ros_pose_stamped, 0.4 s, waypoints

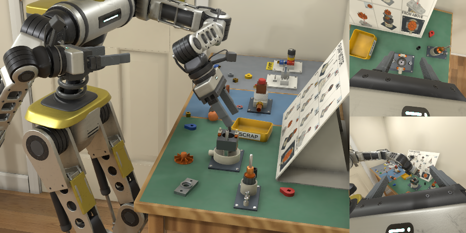R 295 -292 349, 51 86 -7, 85 -50 14, 110. L 501 -49 141, 57 11 -81, 17 -98 -1, 69. Base. Camera 944 -1324 753, -39 82 -42, 90 43 1
right_pose: {position: {x: 0.2949, y: -0.2920, z: 0.3489}, orientation: {x: -0.610, y: -0.403, z: -0.615, w: 0.295}}
right_gripper: {position: 0.1100}
left_pose: {position: {x: 0.5011, y: -0.0492, z: 0.1410}, orientation: {x: -0.949, y: -0.082, z: -0.303, w: 0.031}}
left_gripper: {position: 0.0688}
base: {forward: 0.0000, left: 0.0000, turn_left: 0.000}

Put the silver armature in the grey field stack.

left_pose: {position: {x: 0.5444, y: -0.1008, z: 0.1566}, orientation: {x: -0.944, y: 0.070, z: -0.322, w: -0.021}}
left_gripper: {position: 0.0388}
base: {forward: -0.0002, left: 0.0000, turn_left: 0.000}
